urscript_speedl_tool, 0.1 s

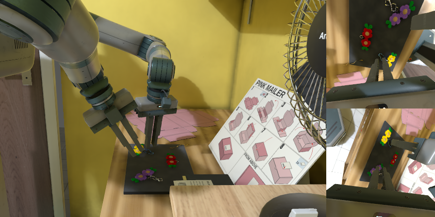R -62 330 668, 45 86 22, 80 -50 32, 13. L -24 372 807, -9 98 18, -90 0 -44, 13. Base. Camera 416, 1 30 96, 100 -5 0

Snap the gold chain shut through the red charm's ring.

speedl(in_tool([0.000, 0.000, 0.000, 0.00, 0.00, 0.00]), a=5) # right
rq_move(230) # right
speedl(in_tool([0.000, 0.000, 0.000, 0.00, 0.00, 0.00]), a=5) # left
rq_move(229) # left
set_base([0.000, 0.000, 0.00])
